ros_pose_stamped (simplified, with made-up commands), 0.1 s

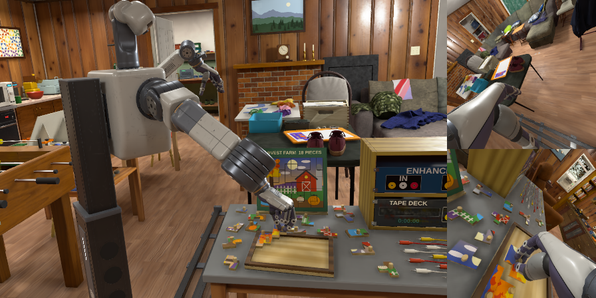R 358 -372 67, 1 -2 -100, 61 -79 2, 3, tips 15 39 124, 24 56 125, 6 57 125, -10 42 58, -22 41 52. L 551 296 446, 0 0 -100, -100 0 0, 96, tips 15 12 123, 21 -106 124, 4 -106 125, -13 -107 122, -28 -104 102. Base. Camera -388 -1172 611, 54 80 -25, 82 -57 -6
right_pose: {position: {x: 0.3583, y: -0.3718, z: 0.0667}, orientation: {x: 0.947, y: 0.321, z: 0.002, w: 0.012}}
right_gripper: {position: 0.0030}
right_thumb: {thumb_x: 0.0148, thumb_y: 0.0386, thumb_z: 0.1243}
right_index: {index_x: 0.0238, index_y: 0.0563, index_z: 0.1255}
right_middle: {middle_x: 0.0057, middle_y: 0.0570, middle_z: 0.1251}
right_ring: {ring_x: -0.0098, ring_y: 0.0424, ring_z: 0.0577}
right_little: {little_x: -0.0217, little_y: 0.0409, little_z: 0.0525}
left_pose: {position: {x: 0.5507, y: 0.2957, z: 0.4463}, orientation: {x: 0.707, y: -0.707, z: 0.000, w: 0.000}}
left_gripper: {position: 0.0960}
left_thumb: {thumb_x: 0.0151, thumb_y: 0.0120, thumb_z: 0.1231}
left_index: {index_x: 0.0211, index_y: -0.1057, index_z: 0.1242}
left_middle: {middle_x: 0.0040, middle_y: -0.1062, middle_z: 0.1253}
left_ring: {ring_x: -0.0125, ring_y: -0.1069, ring_z: 0.1215}
left_little: {little_x: -0.0281, little_y: -0.1044, little_z: 0.1022}
base: {forward: 0.0000, left: 0.0000, turn_left: 0.000}

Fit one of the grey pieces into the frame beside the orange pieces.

right_pose: {position: {x: 0.3560, y: -0.3714, z: 0.0557}, orientation: {x: 0.949, y: 0.314, z: 0.000, w: 0.012}}
right_gripper: {position: 0.0000}
right_thumb: {thumb_x: 0.0151, thumb_y: 0.0451, thumb_z: 0.1225}
right_index: {index_x: 0.0235, index_y: 0.0538, index_z: 0.1249}
right_middle: {middle_x: 0.0064, middle_y: 0.0541, middle_z: 0.1238}
right_ring: {ring_x: -0.0101, ring_y: 0.0417, ring_z: 0.0580}
right_little: {little_x: -0.0214, little_y: 0.0409, little_z: 0.0524}
left_pose: {position: {x: 0.5506, y: 0.2956, z: 0.4464}, orientation: {x: 0.707, y: -0.707, z: 0.000, w: 0.000}}
base: {forward: -0.0001, left: 0.0000, turn_left: 0.000}
